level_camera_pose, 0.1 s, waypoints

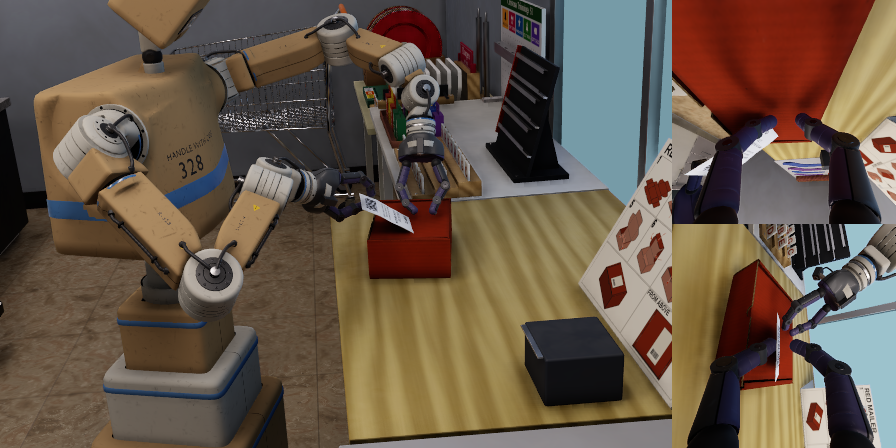R 19 522 1575, 71 38 59, 52 -85 -8, 13, tips 0 -16 146, 0 14 146. L 133 566 1634, -6 87 -50, 99 0 -13, 21, tips 0 22 148, 0 -16 147. Base. Camera 669, -2 34 94, 100 7 0
R505630644571538559552415492013t500500500i500500500 L533642658494587450599500487021t500500500i500500500 B500500500

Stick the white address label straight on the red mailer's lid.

R501625630563537568556418493014t500500501 L525642659493587450599500487016t500495498 B499501500
